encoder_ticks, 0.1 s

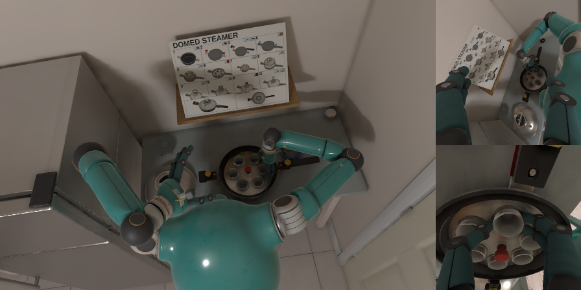R joints 62 74 -49 126 -88 85 50, 353 -216 906, -8 15 -99, -97 -26 4, 45, tips 0 -32 146, 12 30 147, -12 31 147. L joints 158 49 -23 118 -68 109 -48, 102 10 1434, 70 -55 -45, -67 -29 -68, 126, tips 0 75 145, 12 -74 147, -12 -74 147. Torso joints 465. Base. Camera -279 -93 2178, 53 5 -85, -11 -99 -12
2752,2893,1493,3487,1042,3019,2614,45,0,-32,146,12,30,147,-12,31,147,3847,2603,1782,3394,1277,3288,1507,126,0,75,145,12,-74,147,-12,-74,147,465,0,0,2048

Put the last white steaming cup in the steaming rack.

2752,2892,1492,3486,1043,3020,2614,50,0,-35,146,12,33,147,-12,34,147,3848,2603,1782,3394,1277,3288,1507,126,0,75,145,12,-74,147,-12,-74,147,465,0,0,2048
